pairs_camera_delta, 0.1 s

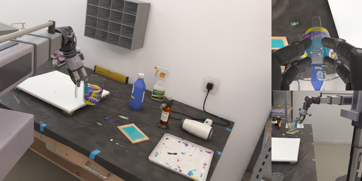R -267 -43 1217, 15 78 61, -61 -42 68, 13, tips 19 -14 145, 18 15 146, -18 18 146, -18 -17 146. Camera 691, 16 -91 -39

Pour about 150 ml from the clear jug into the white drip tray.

position x=+36 y=+16 z=-25 rotation rx=-1.1 ry=+8.0 rz=+2.7 grip=-13 thumb thumb_x=+0 thumb_y=+26 thumb_z=-14 index index_x=+0 index_y=-41 index_z=-26 middle middle_x=+0 middle_y=-41 middle_z=-25 ring ring_x=+0 ring_y=+41 ring_z=-26
